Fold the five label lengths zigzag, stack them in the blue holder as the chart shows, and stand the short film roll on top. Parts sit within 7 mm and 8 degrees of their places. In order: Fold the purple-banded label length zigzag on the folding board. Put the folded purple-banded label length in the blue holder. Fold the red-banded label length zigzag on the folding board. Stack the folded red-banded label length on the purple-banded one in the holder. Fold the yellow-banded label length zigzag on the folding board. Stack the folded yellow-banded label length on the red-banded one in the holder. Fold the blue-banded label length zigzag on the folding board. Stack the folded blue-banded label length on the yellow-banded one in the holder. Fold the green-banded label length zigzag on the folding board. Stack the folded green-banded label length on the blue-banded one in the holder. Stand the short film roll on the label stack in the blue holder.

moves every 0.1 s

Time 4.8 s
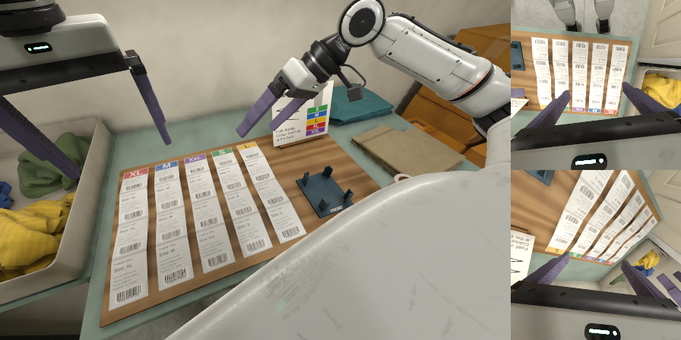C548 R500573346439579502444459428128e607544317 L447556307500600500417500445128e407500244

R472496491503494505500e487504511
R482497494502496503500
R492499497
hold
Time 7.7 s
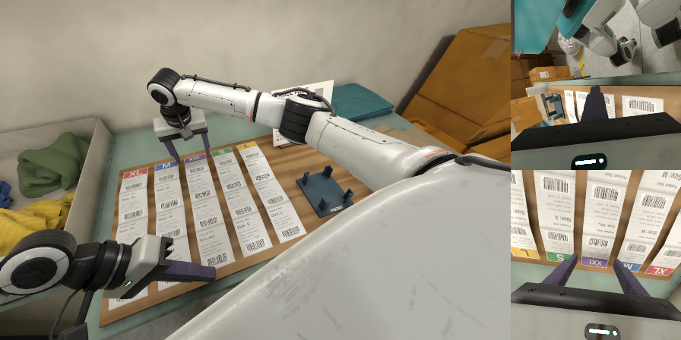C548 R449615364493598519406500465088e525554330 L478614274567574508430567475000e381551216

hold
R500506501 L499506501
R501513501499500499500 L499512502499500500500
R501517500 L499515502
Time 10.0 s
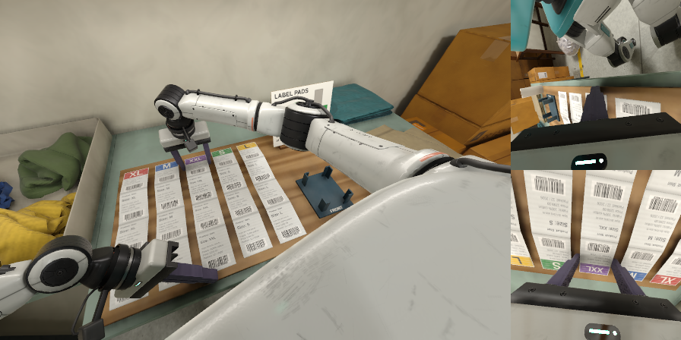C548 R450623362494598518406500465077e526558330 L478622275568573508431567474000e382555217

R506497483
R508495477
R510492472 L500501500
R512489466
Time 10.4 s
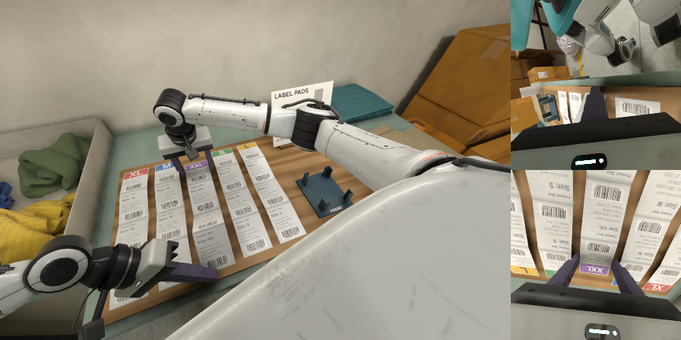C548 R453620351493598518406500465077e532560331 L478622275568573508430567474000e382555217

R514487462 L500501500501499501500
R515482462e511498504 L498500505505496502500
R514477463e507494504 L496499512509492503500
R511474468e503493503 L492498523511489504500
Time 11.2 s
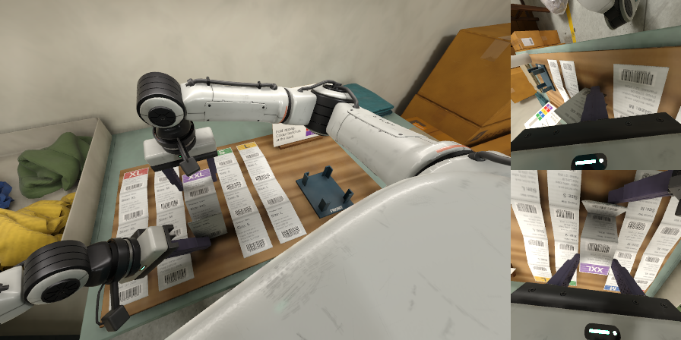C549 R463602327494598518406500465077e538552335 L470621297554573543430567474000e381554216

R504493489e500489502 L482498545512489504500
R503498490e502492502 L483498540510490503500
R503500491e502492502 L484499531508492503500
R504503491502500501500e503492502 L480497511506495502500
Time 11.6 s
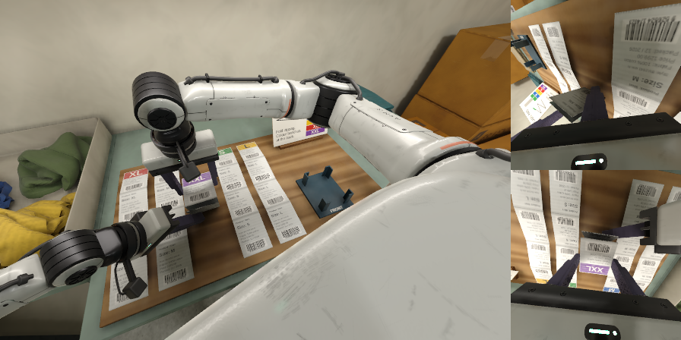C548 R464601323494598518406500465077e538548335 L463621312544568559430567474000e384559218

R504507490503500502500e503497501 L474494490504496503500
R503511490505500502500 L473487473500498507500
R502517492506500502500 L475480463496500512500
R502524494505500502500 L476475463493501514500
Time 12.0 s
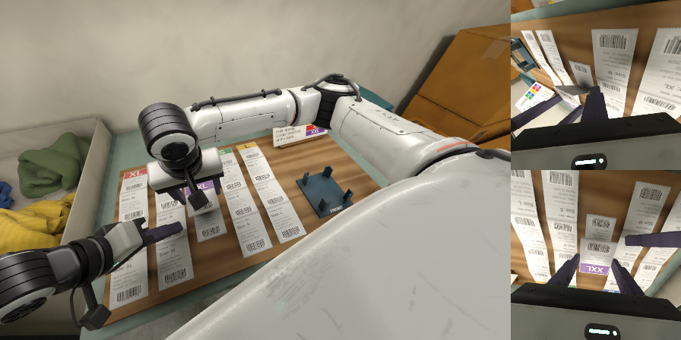C548 R465607319490596526406500465077e538549336 L451614300533574559423557472000e379553207

R501529496503500501500 L477473466491502514500e493465488
R501531498 L478475472489503514500e496464498
R500530500500500500511 L480479477488503513500
R500524501 L485484483488503511500
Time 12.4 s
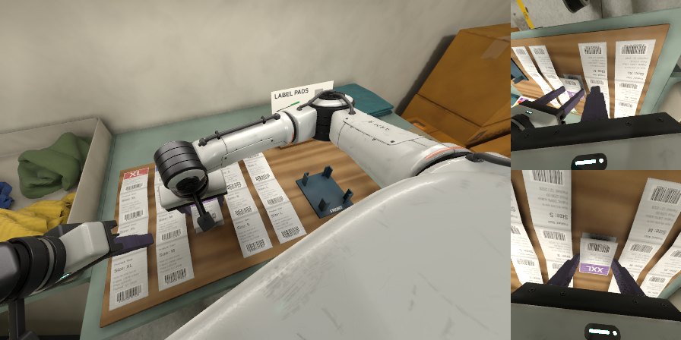C548 R466620318490596528406500466077e539555334 L442604289519587546413537468000e377539204

R500517500498500499500 L491489488489503509500
R500511500491500497500 L496494494493502506500
R500506500485500495500
R500503501482500494500
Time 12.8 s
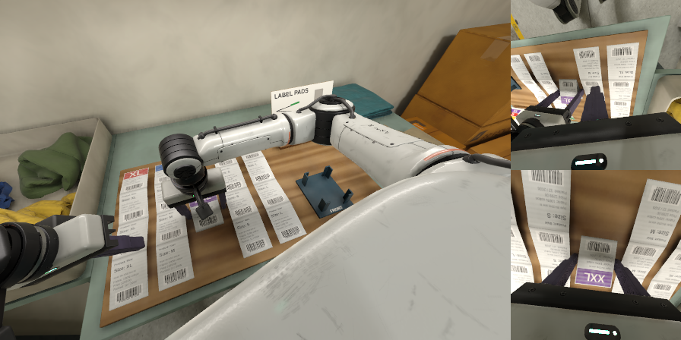C548 R466624318496599512406500466088e540558334 L440602287514591538410528467000e377535208

R500503500483500494500
R500502500490500496500
hold
hold
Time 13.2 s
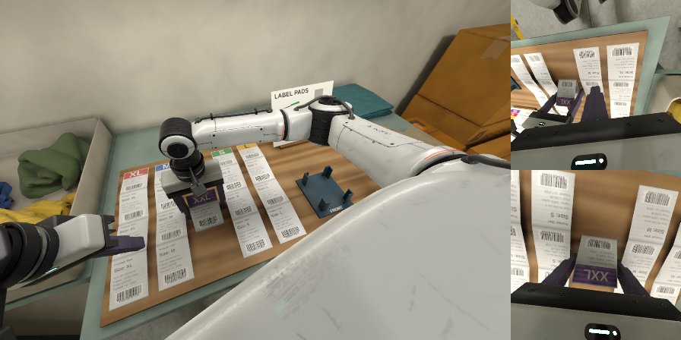C548 R466624318500600500406500466088e539558334 L440602286514591538410528467000e377535208

R500501500500500500487
R500501500500500500500
hold
hold
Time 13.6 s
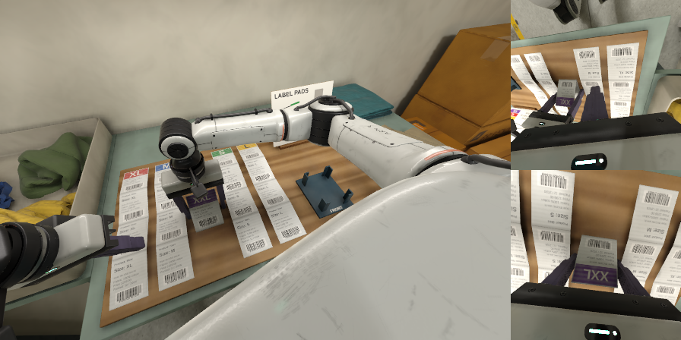C548 R466624318500600500406500466079e539558334 L440602286514591538410528467000e377535208

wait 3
R500501500500500500497
hold
hold
R500493500
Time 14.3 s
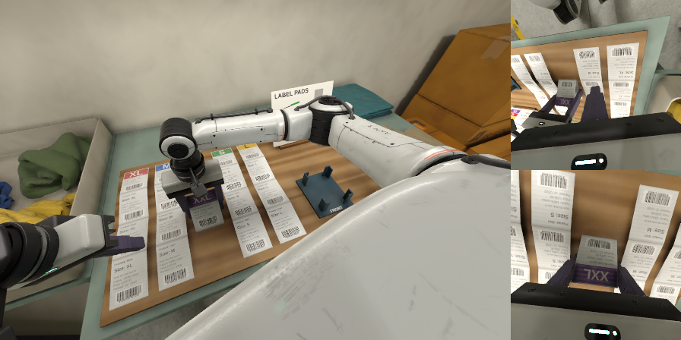C548 R466624318500600500406500466077e539558334 L440602286514591538410528467000e377535208

R500484500e499489503
R500474500
R504468501
R516467503
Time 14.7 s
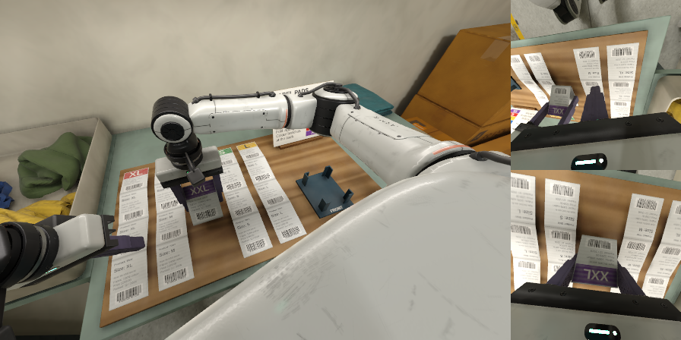C548 R467612319500600500406500466077e540553335 L440602286514591538410528467000e377535208

R530470505
R543481508
R550492510
R552497510 L500500500
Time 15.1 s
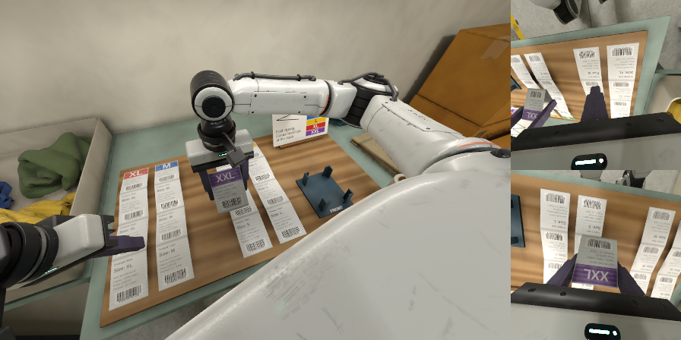C548 R486605322499600500406499466077e556549337 L440602286514591538410528467000e377535208

R552497510
R552497510e554490491
R553497510
R552497510500499499500
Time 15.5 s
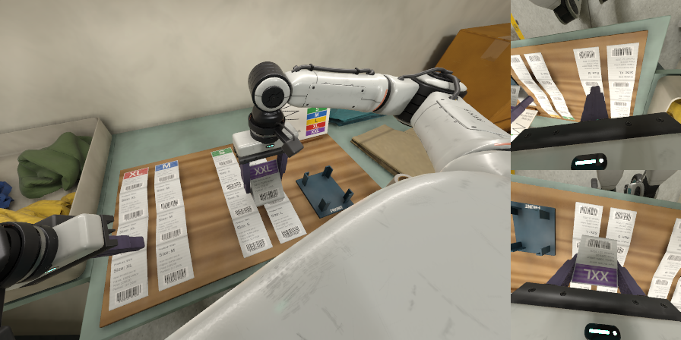C548 R509604327499600500406499466077e581546333 L440601286514591538410528467000e377534208

R552497510
R552497509
R552497510
R552497510
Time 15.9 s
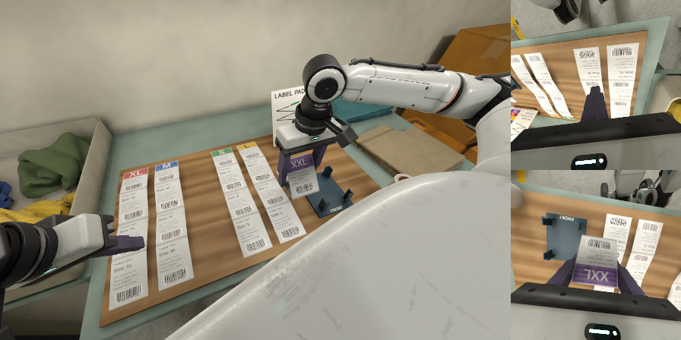C548 R532602331500600500406500465077e604541320 L440601286514591538410528467000e377534208

R552497510
R547499509
R541502508
R528510505
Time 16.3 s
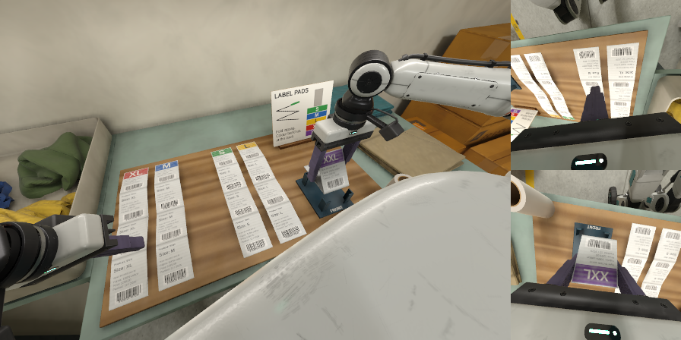C548 R551603335500600500406500465077e619535304 L440601286514591538410528467000e377534208

R516515503
R507514502
R502509501
R500504500
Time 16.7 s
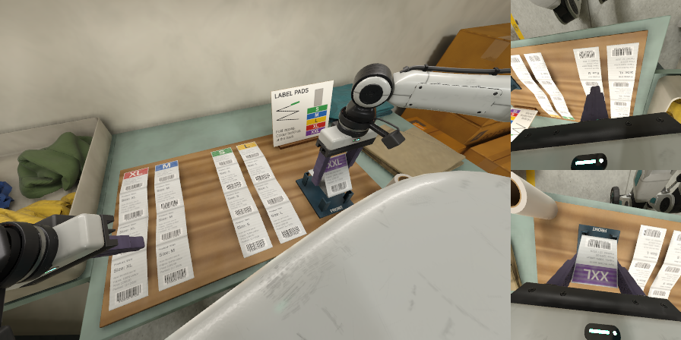C548 R554608335500600500406500465077e621533301 L440601286514591538410528467000e377534208

hold
hold
R500502500
R501505499
R501512499
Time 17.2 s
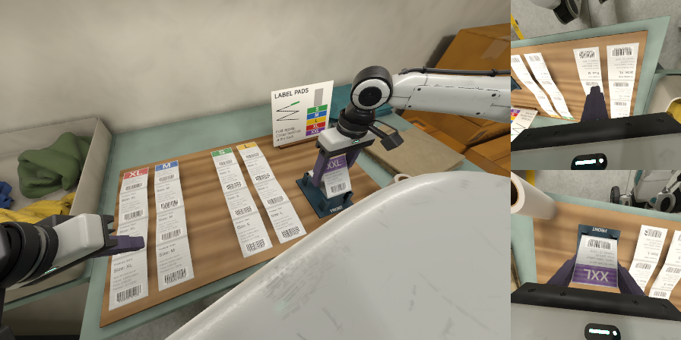C548 R554609335500600500406500465077e621533301 L440601286514591538410528467000e377534208

R501519499
R500523500
R500524500500501500510
R500520500
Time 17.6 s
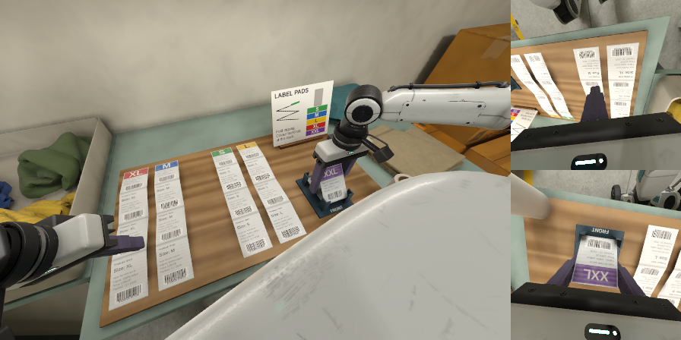C548 R555618335500600500406500466077e620534302 L440601286514591538410528467000e377534208

R500514500
R500507500
hold
R500500500
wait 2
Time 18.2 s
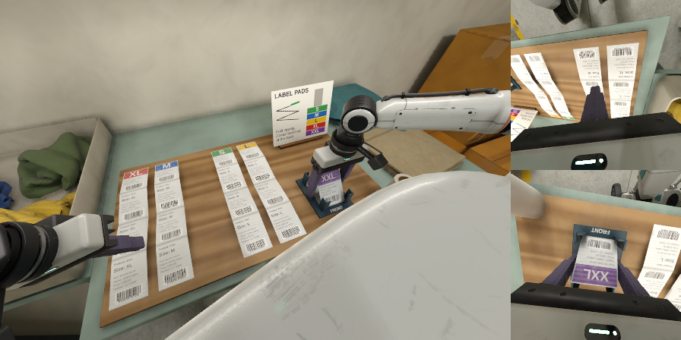C548 R554622335500600500406500466087e619535303 L440601286514591538410528467000e377534208

hold
R500490500 L495501508499500500540
R500479500 L488503518499500501540
R500469500 L483505527499500502540
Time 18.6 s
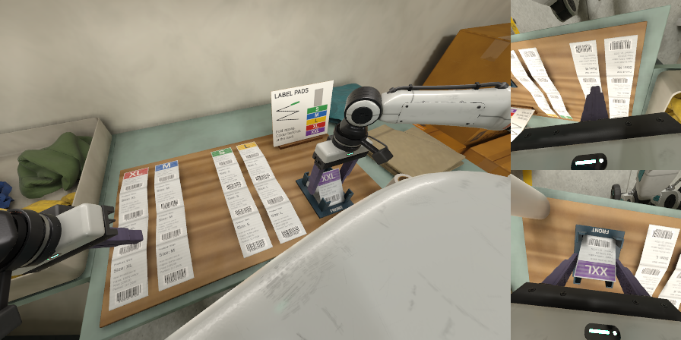C548 R555616335500600500406500466087e620534302 L437602292513592537409526467000e378535210

R500461500e502498496 L479506533498500503540e505497522
R500454501e503499496 L475506539497500505540
R498451499 L472506544497500506540
R487457491 L471507545497500506540
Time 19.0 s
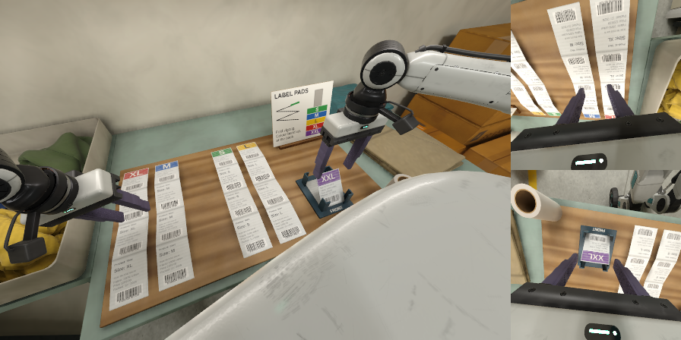C548 R554596334500600500406500466087e621533300 L425605309507594532408518466064e381534222

R475467484500500500460 L471508545497500507534
R465486477500500500460 L471507545497500507500
R458502473499500500460 L471507545497500507500e523501538
R455509471 L471507545498500507500e526502538
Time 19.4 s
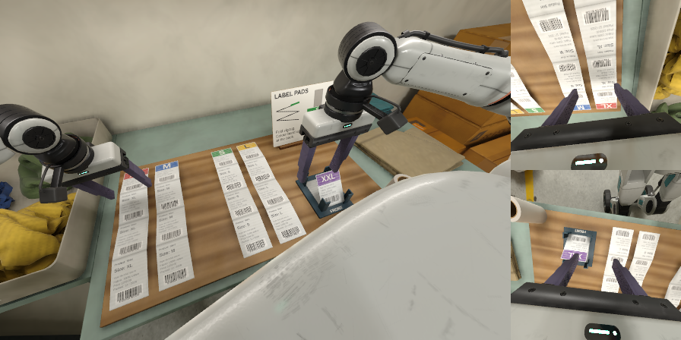C548 R538591324501600500406501466071e613536312 L413609329498596527406508465088e390535238

R454510471499499501460 L472507544498500506500e529504536
R454509470499499502460 L475508538498500505500
R454509470498500503460 L480508532499499504500
R453509470497500505460e456510525 L486510522
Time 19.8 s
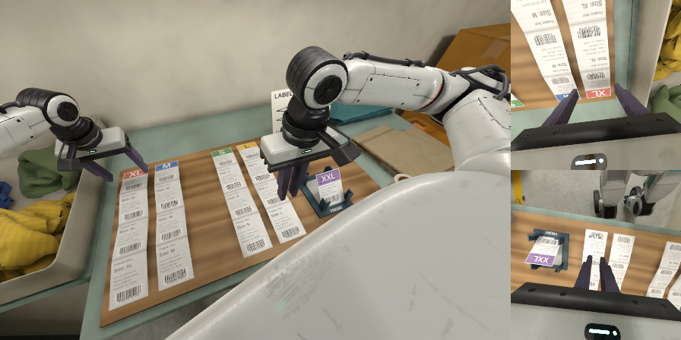C548 R517595311498600499406498465007e593542328 L403612344492597523406501465088e403538253

R453509469495499507500e461509519 L491510514501500502500
R452509469494499510500 L495507506
R452510469493499511500 L498502502
R452510469493499512500
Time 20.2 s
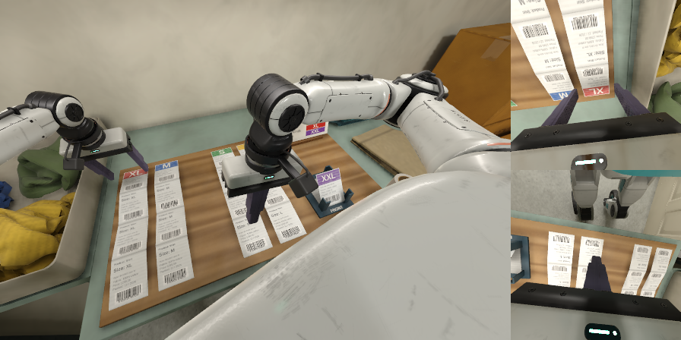C548 R497599297485598490408483464000e575547334 L402614347491597524406500465088e407540256

R452509469492499513500
R451509470492499514500
R451509470492499514500
R451509470492499514500
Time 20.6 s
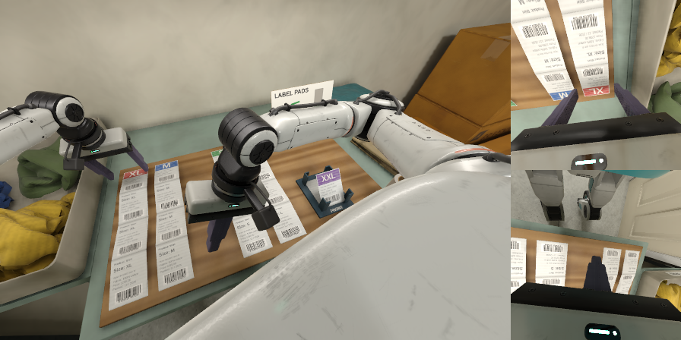C548 R475603284467592478414461466000e563556335 L401614347491597524406500465088e407540256

R452510470492499514500
R452510470492499513500e477524492
R452509471493499512500e475523491
R454509472494499511500e473523488
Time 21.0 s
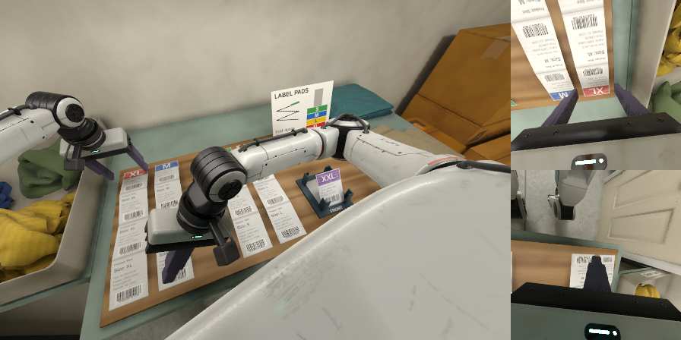C548 R455608270452582468423443470000e551567332 L401614347491597524406500465088e407540256

R456509473494500510500e474523486
R462509477496500508500
R469510482497500506500
R479511489498500504500
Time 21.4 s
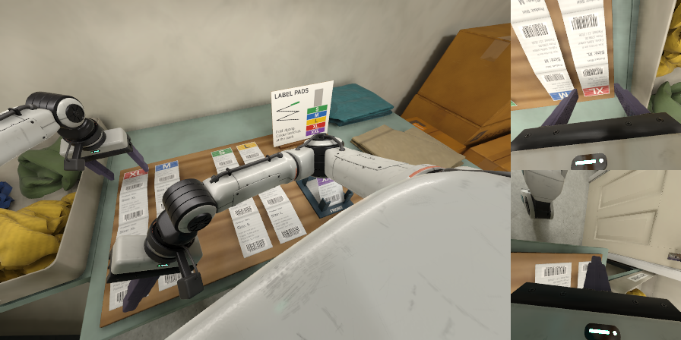C548 R439612260445574462429434474000e539576326 L402615347491597524406500465088e407540256

R489511495
R496507499
R499503500500500501500
hold
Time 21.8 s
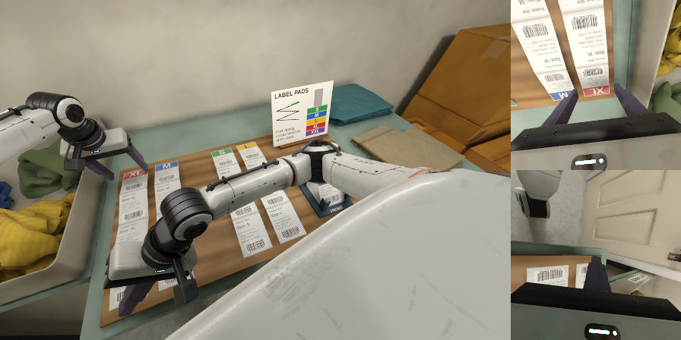C548 R438614259444573462430433474000e538578324 L402615347491597524406500465088e407540256

R500500500
hold
hold
R501506501 L500507500
R502512502 L501514501
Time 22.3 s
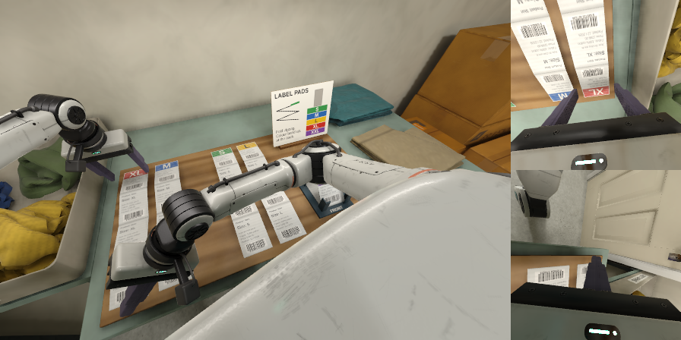C548 R438616259444573462431433474000e539579324 L401617347491597524406500465088e407541256

R501515503 L502518501
R500515503 L501516500
R500512502 L499512499
R500508501 L499507500
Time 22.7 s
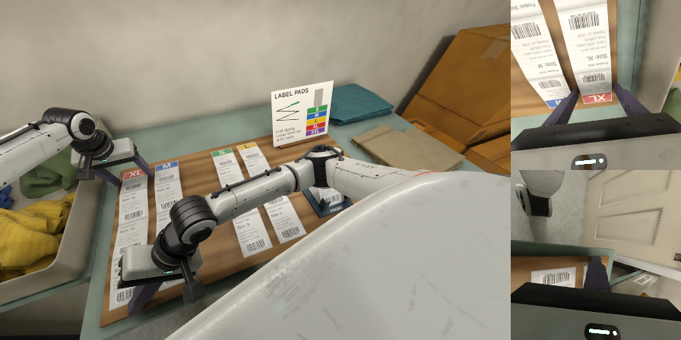C548 R438622260444573462431433474000e541581323 L402623347491597524406500465088e408545256

R500504500 L500503501
hold
hold
L500500500500500500487
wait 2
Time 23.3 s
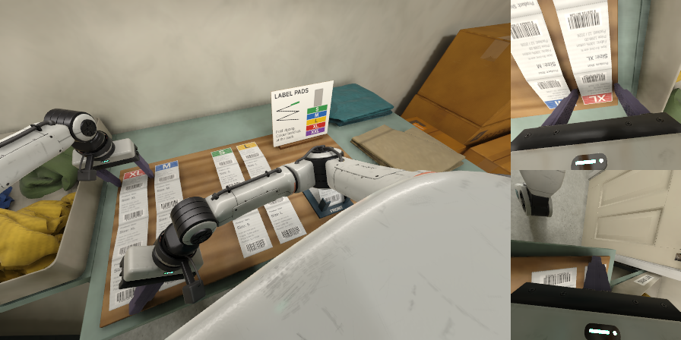C548 R438622260443573462431433474000e541581322 L402623347491597524406500465088e409545257

hold
hold
hold
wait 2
L501499497500500500497
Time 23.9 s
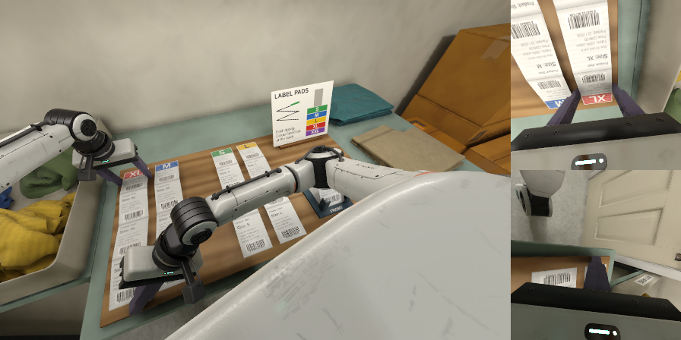C548 R438622260444573462431433474000e541581322 L402623347491597524406500465077e409545257

L502498493
L504497487
L507497482
L509495477e479490483
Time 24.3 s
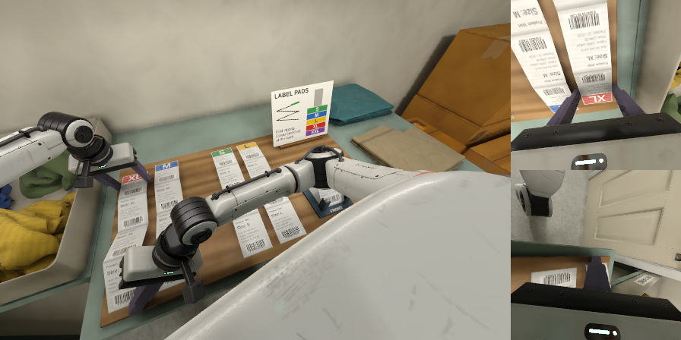C548 R438622260444573462431433474000e541581322 L404622340491596525406500465077e402544252

L511492472e477487478
L512489466e476487475
R500500500501501500500 L514486462e477486473
R498499505505505501500 L514481461e479486474
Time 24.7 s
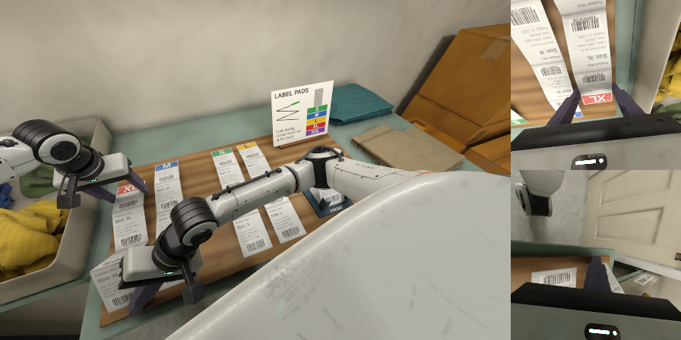C548 R438622261443574464430433474000e541581322 L410616325491596525406500465077e392537241

R495498511509509503500e499500499 L514477463e483484475
R491498523511511504500e498502499 L512475469
R488499534512511504500e499503500 L510475474
R485500542512511504500e500501500 L507477481
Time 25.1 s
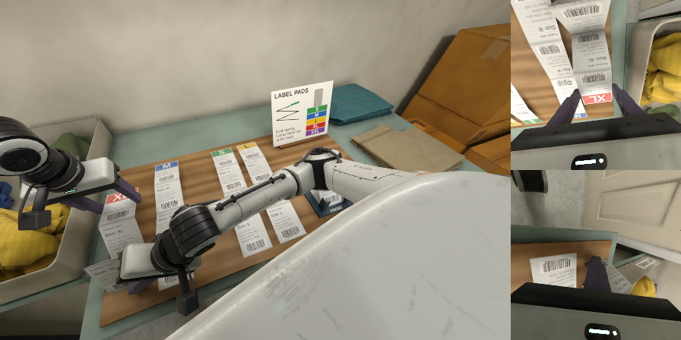C548 R434621271434574486430433474000e540582322 L414605312491596525406500465077e385531231

R483501547512512505500 L506481485
R483500548512512505500 L505488488
R484498546511511504500e497499501 L504493490
R487498541508508503500e498495503 L503497491
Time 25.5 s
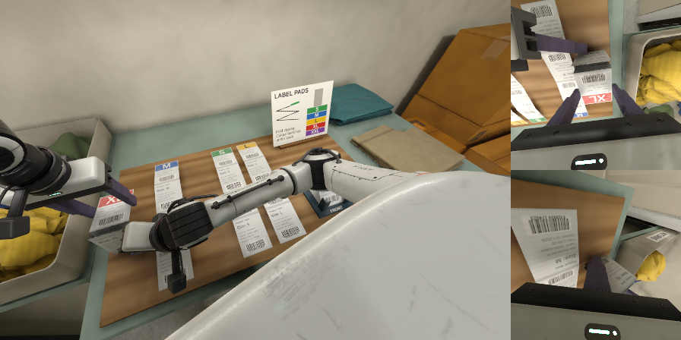C548 R427621292429570509430433474000e540582322 L417600307491597524406500465077e384528227

R492499534505504502500e503494505 L504500491
R508497521503502501500e514496506 L504504490501500501500
R525494508501501499500e523495508 L503507490503500501500
R538488496500499493500e518487511 L503512491505500502500
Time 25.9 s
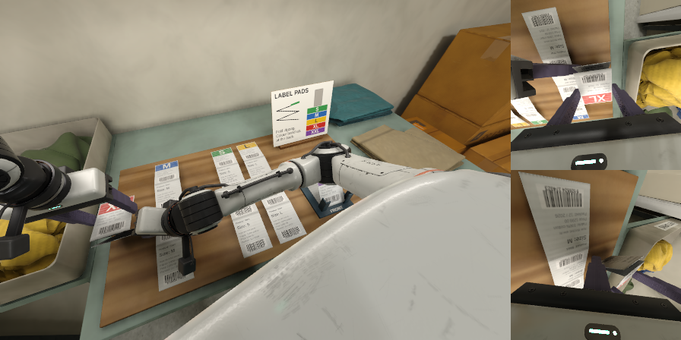C548 R433619299430570514429435474000e545580324 L418603303490596528406500465077e382528224

R543481488500496487500 L503517492506500502500
R542476487500495483500 L503524494505500501500
R540473489499495482500 L501529496504500501500
R536475492497495483500 L501531499
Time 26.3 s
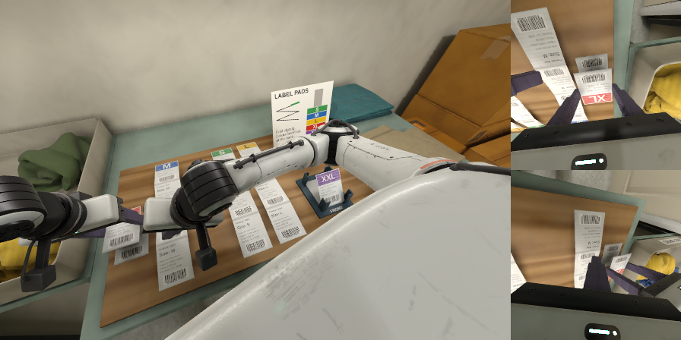C548 R451608294448585509418452469000e546570330 L419614301488593534406500465077e381534221

R531479496496496484500 L501530500500500501511e501512505
R523483498496496487500 L500524500500500500500
R515488498497497490500 L500517500
R507494498498498494500 L499509500500500500500
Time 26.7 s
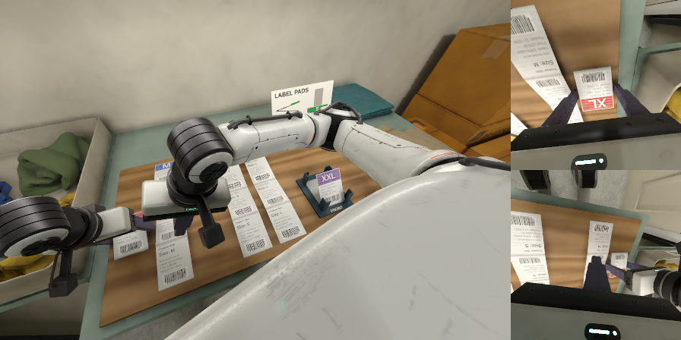C548 R459601293462593502412465467000e544562333 L419623301487593534406500465088e381539222

L500503500
R500500500
hold
hold
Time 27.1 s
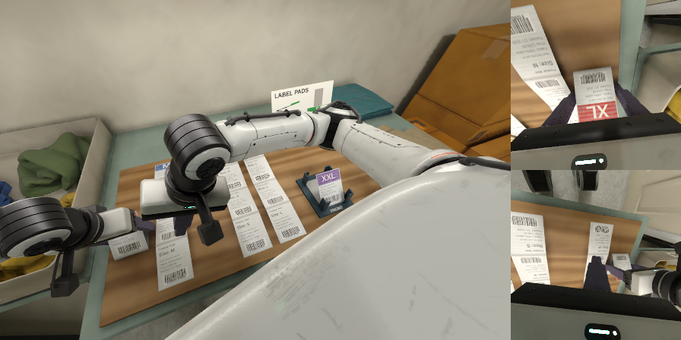C548 R459601293463593501412466467000e543561333 L419623301487593534406500465088e381539222

hold
hold
hold
hold
L500491500
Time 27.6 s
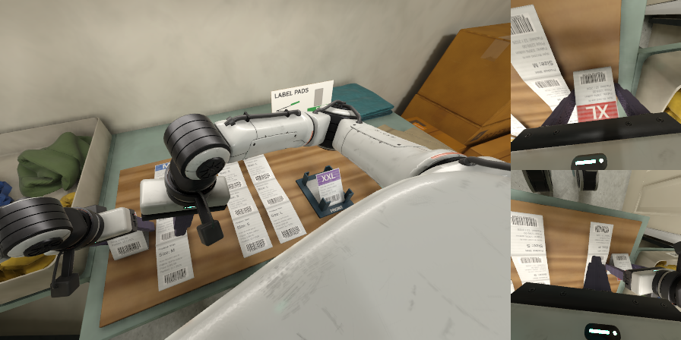C548 R459601293463593501412466467000e543561333 L419623301487593534406500465088e381539222

L500481500
L500471501
L500465500
L500457500e499476495
